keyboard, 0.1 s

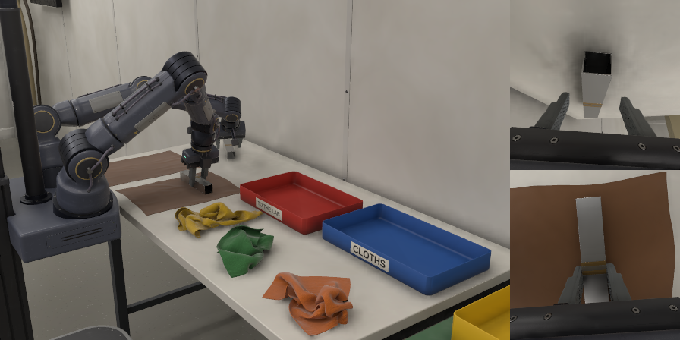R -201 677 1851, -17 95 25, 83 0 55, 30. L -113 663 2210, -10 77 64, -99 -1 -14, 70. Base. Camera 1504, -1 33 94, 100 2 0

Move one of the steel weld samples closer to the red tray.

R> a1 f1 s1 x30 L> f4 w2
